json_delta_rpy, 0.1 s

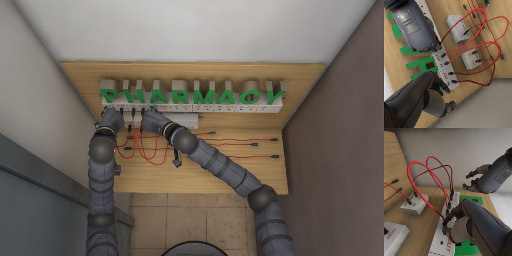R 651 162 303, 79 7 -60, 0 99 10, 0, tips 14 36 123, 18 56 126, 7 45 63, -10 43 56, -22 42 51. L 602 328 353, 46 69 -56, -69 68 26, 11, tips 15 -28 124, 15 -65 125, 7 -43 74, -10 -40 66, -21 -40 59. Base. Camera 190 21 1287, 39 0 -92, 2 -100 0

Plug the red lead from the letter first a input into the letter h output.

{"right": {"position": {"x": -2.3, "y": 0.5, "z": 0.7}, "thumb": {"thumb_x": -1.5, "thumb_y": -11.0, "thumb_z": 4.5}, "index": {"index_x": -1.1, "index_y": 12.2, "index_z": 5.5}}, "left": {"grip": 0.11}}
